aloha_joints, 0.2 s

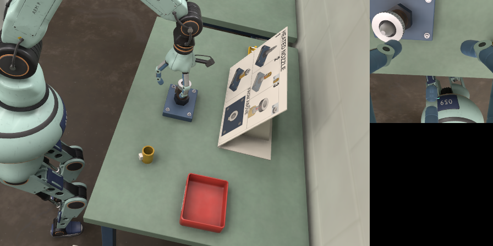R joints 9 15 106 1 52 130, 440 -73 175, -1 0 -100, -77 -64 1, 81, tips 0 -49 147, 42 25 147, -42 25 147. Torso joints 282. Base. Camera 140 -859 1018, 27 57 -78, 96 -24 15
[0.163, 0.257, 1.851, 0.023, 0.912, 2.267, 0.57, 0.000, -0.049, 0.147, 0.042, 0.025, 0.147, -0.042, 0.025, 0.147, 0.282, 0.000, 0.000, 0.000]

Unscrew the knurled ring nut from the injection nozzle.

[0.087, 0.322, 1.761, 0.019, 0.924, 2.698, 0.58, 0.000, -0.049, 0.147, 0.042, 0.025, 0.147, -0.042, 0.025, 0.147, 0.282, 0.000, 0.000, 0.000]
